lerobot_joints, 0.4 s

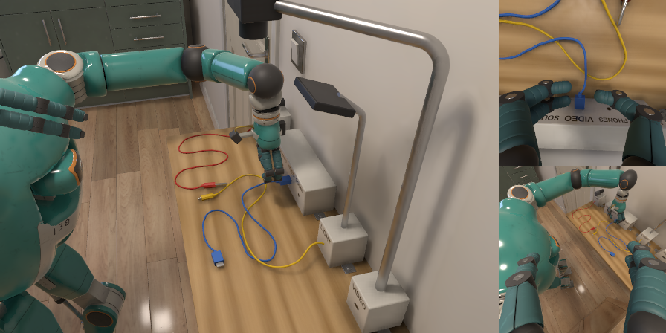R joints 54 107 29 118 -26 79 -103, 272 -177 395, 17 75 -64, 98 -21 1, 126, tips 0 -75 146, 12 74 147, -12 74 147. L joints 97 52 -55 86 85 -102 -16, 565 158 63, 3 0 -100, -35 94 -1, 30, tips 0 24 129, 12 -22 130, -12 -24 131. Torso joints 420. Base. Camera 629 -630 680, -11 79 -60, 99 13 -1
{"right_j1.pos": 53.9, "right_j2.pos": 106.9, "right_j3.pos": 28.7, "right_j4.pos": 117.7, "right_j5.pos": -26.0, "right_j6.pos": 78.7, "right_j7.pos": -102.7, "right_grip.pos": 100, "right_thumb_x.pos": 0.0, "right_thumb_y.pos": -74.9, "right_thumb_z.pos": 145.6, "right_index_x.pos": 11.5, "right_index_y.pos": 73.6, "right_index_z.pos": 146.7, "right_middle_x.pos": -11.5, "right_middle_y.pos": 73.6, "right_middle_z.pos": 146.7, "left_j1.pos": 97.1, "left_j2.pos": 51.8, "left_j3.pos": -54.9, "left_j4.pos": 86.0, "left_j5.pos": 84.5, "left_j6.pos": -101.9, "left_j7.pos": -15.6, "left_grip.pos": 24, "left_thumb_x.pos": 0.0, "left_thumb_y.pos": 23.9, "left_thumb_z.pos": 129.0, "left_index_x.pos": 11.5, "left_index_y.pos": -22.5, "left_index_z.pos": 130.4, "left_middle_x.pos": -11.5, "left_middle_y.pos": -24.0, "left_middle_z.pos": 130.6, "t1.pos": 420.4, "forward.pos": 0.0, "left.pos": 0.0, "turn_left.pos": 0.0}

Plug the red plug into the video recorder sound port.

{"right_j1.pos": 54.0, "right_j2.pos": 107.1, "right_j3.pos": 28.7, "right_j4.pos": 117.5, "right_j5.pos": -25.9, "right_j6.pos": 78.7, "right_j7.pos": -102.8, "right_grip.pos": 100, "right_thumb_x.pos": 0.0, "right_thumb_y.pos": -74.9, "right_thumb_z.pos": 145.6, "right_index_x.pos": 11.5, "right_index_y.pos": 73.6, "right_index_z.pos": 146.8, "right_middle_x.pos": -11.5, "right_middle_y.pos": 73.6, "right_middle_z.pos": 146.8, "left_j1.pos": 95.6, "left_j2.pos": 63.7, "left_j3.pos": -54.0, "left_j4.pos": 114.3, "left_j5.pos": 90.7, "left_j6.pos": -98.9, "left_j7.pos": -1.9, "left_grip.pos": 23, "left_thumb_x.pos": 0.0, "left_thumb_y.pos": 23.8, "left_thumb_z.pos": 129.1, "left_index_x.pos": 11.5, "left_index_y.pos": -22.6, "left_index_z.pos": 130.3, "left_middle_x.pos": -11.5, "left_middle_y.pos": -22.4, "left_middle_z.pos": 130.6, "t1.pos": 419.7, "forward.pos": 0.0, "left.pos": 0.0, "turn_left.pos": 0.0}
